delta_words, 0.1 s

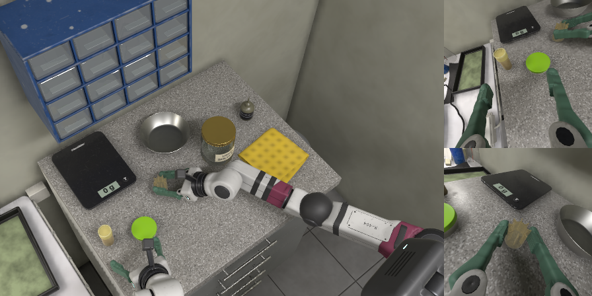R -107 1234 659, -85 47 26, 29 0 96, 35. L -152 1174 424, -43 62 66, 84 0 54, 100. Camera 1268, 4 84 53, 100 -5 0

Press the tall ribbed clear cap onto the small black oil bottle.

R up 6 tipaway 0 close 35 L right 0
